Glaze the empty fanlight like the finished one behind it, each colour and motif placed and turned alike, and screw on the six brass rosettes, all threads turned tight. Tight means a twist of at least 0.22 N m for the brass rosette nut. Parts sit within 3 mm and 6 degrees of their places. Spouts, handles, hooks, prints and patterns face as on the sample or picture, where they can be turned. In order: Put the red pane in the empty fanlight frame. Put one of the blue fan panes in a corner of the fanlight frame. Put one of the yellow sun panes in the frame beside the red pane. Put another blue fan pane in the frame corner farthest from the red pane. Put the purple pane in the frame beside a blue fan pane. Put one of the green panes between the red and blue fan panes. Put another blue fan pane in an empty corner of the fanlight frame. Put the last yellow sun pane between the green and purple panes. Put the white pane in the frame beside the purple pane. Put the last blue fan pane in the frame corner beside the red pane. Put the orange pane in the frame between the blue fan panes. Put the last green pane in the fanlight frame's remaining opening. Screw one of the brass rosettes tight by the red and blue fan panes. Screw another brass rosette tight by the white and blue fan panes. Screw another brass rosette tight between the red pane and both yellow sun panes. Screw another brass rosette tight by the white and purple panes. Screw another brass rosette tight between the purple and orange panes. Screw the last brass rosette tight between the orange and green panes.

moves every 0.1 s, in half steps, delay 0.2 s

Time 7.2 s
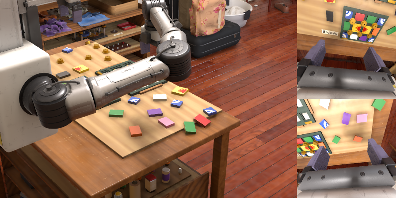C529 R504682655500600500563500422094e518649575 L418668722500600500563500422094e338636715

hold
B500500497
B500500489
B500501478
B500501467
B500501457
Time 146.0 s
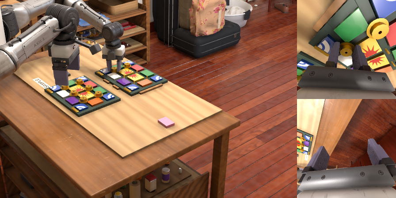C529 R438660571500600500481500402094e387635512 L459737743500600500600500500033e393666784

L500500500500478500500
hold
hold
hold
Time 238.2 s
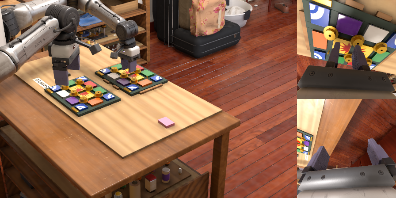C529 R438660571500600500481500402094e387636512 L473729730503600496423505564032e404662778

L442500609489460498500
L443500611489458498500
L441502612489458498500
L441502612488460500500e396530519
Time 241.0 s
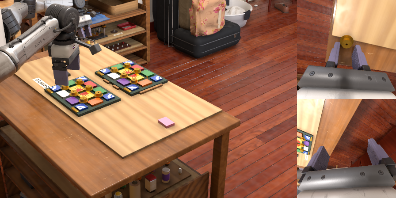C529 R438660571500600500481500402094e387636512 L417740838526591469427498432032e353679791

L502510496
hold
hold
hold
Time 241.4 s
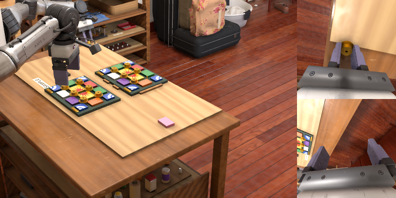C529 R438660572500600500481500402094e387636512 L417742837526591469426498432026e354680791

hold
L501490497
L502472496501498502500
L510440489499492503500
L518422476497484507500
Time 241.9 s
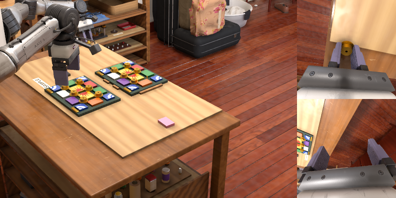C529 R438660571500600500481500402094e387636512 L418740836526592469427498432025e353679791

L539440446494464516500
L558474416492446522500e489492502
L572494397492436524500
L572500394492432524500
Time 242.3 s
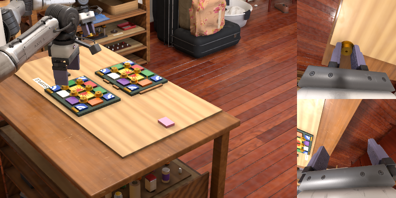C529 R438660572500600500481500402094e387636512 L425729826524593473446489417025e348676791

L572500397492432524500
L571498400492432524500
L570500398493432523500
L572500397495430522500
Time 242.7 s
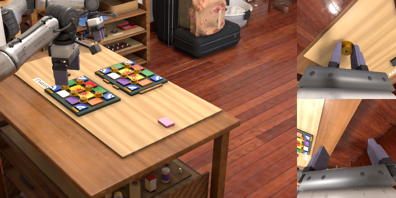C529 R438660571500600500481500402094e387636512 L442729802518596479500478402025e354672792

L572500397497430521500
L571500400497430518500
L571500400497428518500
L570498398499428517500
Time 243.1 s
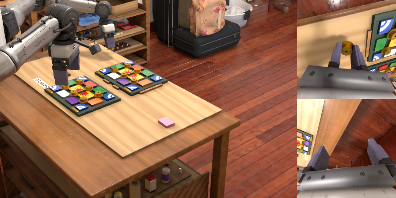C529 R438660571500600500481500402094e387636512 L455729784514598484544480412025e369668791

L570500398501428516500
L572500397500428514500
Re501500502 L571500400501428513500e603482457
L570498398503428512500e607480448
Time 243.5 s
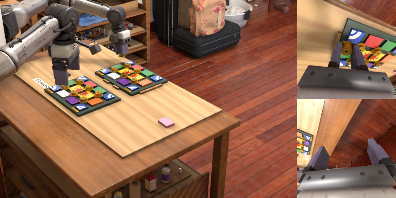C529 R438660571500600500481500402094e387636512 L470729762509599490583487446025e389666786

L571496400505428511500e606482439
L570500398505428511500e602484430
L568500402505432508500
L563500410504436507500
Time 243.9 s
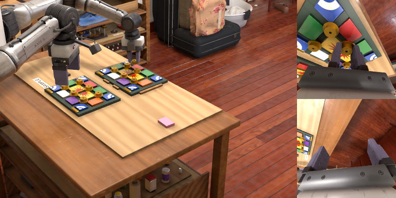C529 R438660571500600500481500402094e387636512 L487729739503600497600497500025e411662774

L547506432503452505500
L528514458504470502500
L513510482503486501500
L502504496500494500500
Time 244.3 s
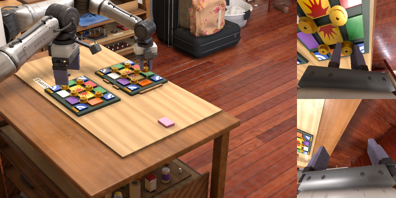C529 R438660571500600500481500402094e387637512 L496730726500600500596500529025e425661761

hold
hold
L500510500
L500520500
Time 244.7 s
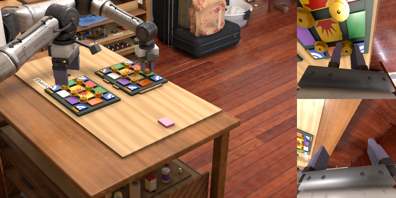C529 R438660571500600500481500402094e387637512 L496731726500600500595500531025e426662760

L500522500
L500516500
L500512500
L500512500500508500500
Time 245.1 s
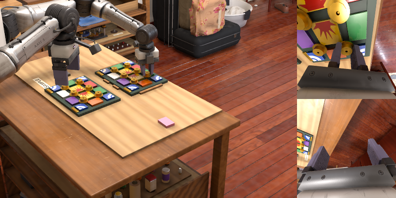C529 R438660571500600500481500402094e387637512 L496735726500600500595500531025e426663760

L502508499500544500500
L501502502500584500500
L501502502500610500500e498504501
L501502502500618500500
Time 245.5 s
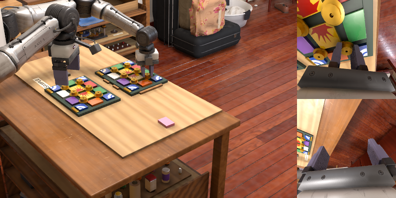C529 R438660571500600500481500402094e387637512 L496736726500600500600500502024e426665760

L501502502500620500490e499498498
L501502502500622500500
L500502500500622500500
L500502500500622500500e497502502
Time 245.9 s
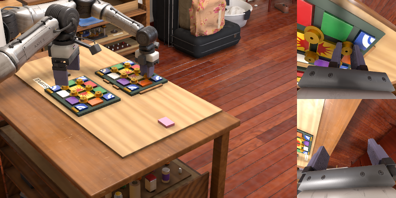C529 R438660571500600500481500402094e387637512 L496736726500600500559500419024e426665760

L500502500500622500500
L500502500499620498500
L500502500499620498500e499504503
L500502500500622500500
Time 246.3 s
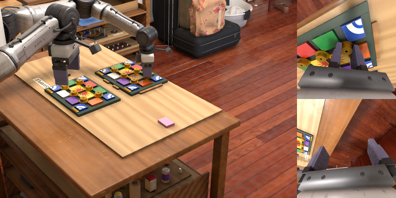C529 R438660571500600500481500402094e387637512 L496736726500600500487500401024e426666760

L500502500500622500500
L500502500500620500500e501500502
L500502500500620500500
L500502500500620500500
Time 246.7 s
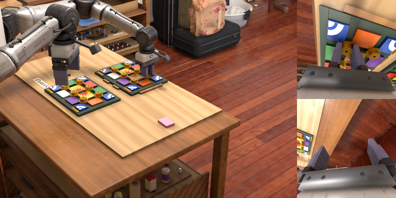C529 R438660571500600500481500402094e387637512 L496736726500600500416500446024e426666760

L500502500500620500500e501500502
L500502500500622500500
L500502500500622500500
L500502500500622500500
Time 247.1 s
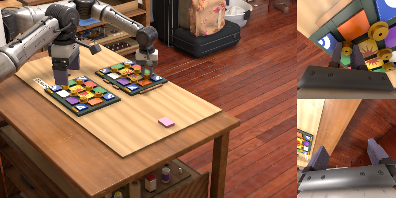C529 R438660571500600500481500402094e387637512 L496736726500600500404500529024e426667760

L501502502500620500500e498500501
L501502502500618500500
L501502502499608498500
L501502502499592498510e499498503
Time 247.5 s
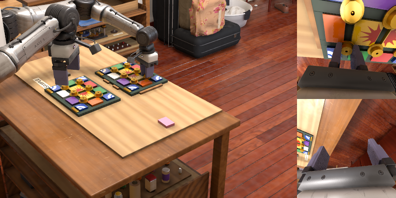C529 R438660571500600500481500402094e387637512 L496736726500600500469500595024e426667760

L501502502500556500509
L501502502500522500500
hold
hold
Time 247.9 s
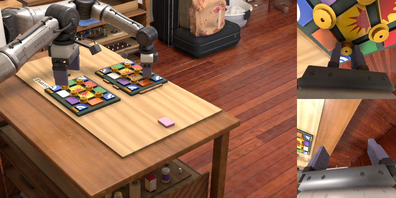C529 R438660571500600500481500402094e387637512 L496736726500600500503500600034e426667760

hold
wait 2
L500500500500456500500
L499502498500410500500
L500502500500384500500
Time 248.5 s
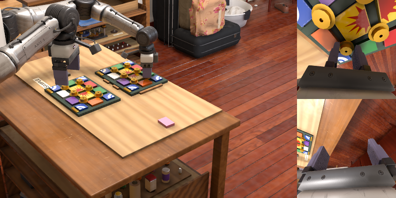C529 R438660571500600500481500402094e387637512 L496736726500600500492500600033e426667760

L500502500500378500500e502496499
L500502500500374500500
L500502500500374500500
L500504500500376500500e502498499
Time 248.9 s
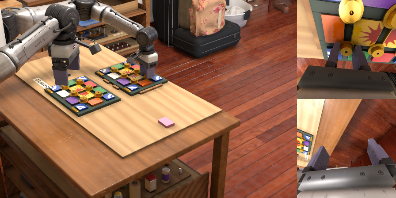C529 R438660571500600500481500402094e387637512 L496737726500600500427500568033e426667760

L500502500500376500500
L500500500500374500500
L500500500500374500500e502496499
L500500500500376500500
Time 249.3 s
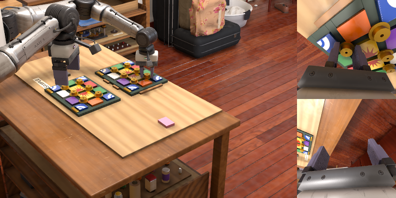C529 R438660571500600500481500402094e387637512 L496737726500600500401500485033e426667760

L502500499500376500500
L500502500500376500500e502498499
L500500500500374500500
L500498500500374500500e502494499
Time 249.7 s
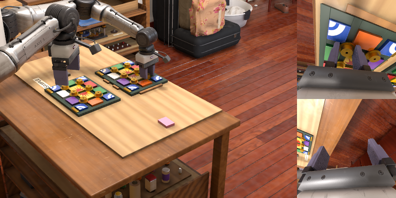C529 R438660571500600500481500402094e387636512 L496737726500600500450500413033e426667760

L500500500498374501500
L499500498500376500500e502494499
L498502501500376500500
L500500500500376500500
